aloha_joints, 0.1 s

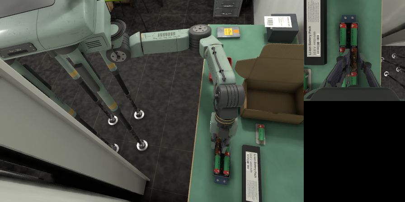R joints 2 87 75 94 -93 -86 13, 560 -472 37, -11 -32 -94, -95 32 0, 24. Torso joints 584. Base. Camera 405 -679 813, -8 50 -86, 98 -12 -17
[0.026, 1.526, 1.312, 1.649, -1.626, -1.494, 0.225, 0.20, 0.584, 0.000, 0.000, 0.000]

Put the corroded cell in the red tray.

[0.023, 1.529, 1.328, 1.651, -1.627, -1.479, 0.227, 0.00, 0.584, 0.000, 0.000, 0.000]
